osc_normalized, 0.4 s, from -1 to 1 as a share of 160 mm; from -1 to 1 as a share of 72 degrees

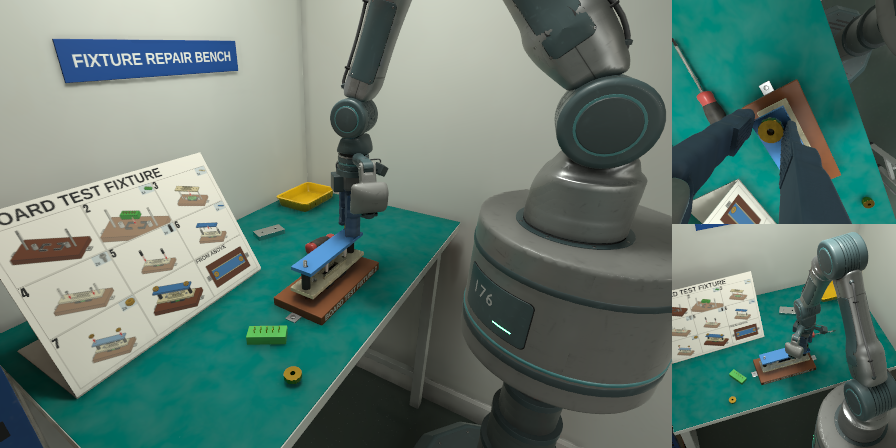R 316 -290 110, 0 -1 -100, 9 100 -1, 38. Base. Camera 589 408 483, -29 -85 -43, -95 32 0

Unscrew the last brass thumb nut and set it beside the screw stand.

[0.061, -0.060, -0.003, 0.005, -0.002, -0.682, 0.17, 0.000, 0.000, 0.000]
